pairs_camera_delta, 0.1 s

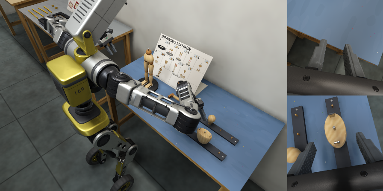R 290 143 1032, 44 86 25, -72 50 -48, 74. L -223 -317 1458, 50 79 36, -56 61 -57, 31. Base. Camera 979, -1 -70 -72

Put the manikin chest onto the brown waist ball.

R: position x=+1 y=+4 z=-1 rotation rx=-0.4 ry=+0.9 rz=+0.4 | L: position x=+0 y=+0 z=+0 | base forward=+0 left=+0 turn_left=+0.0
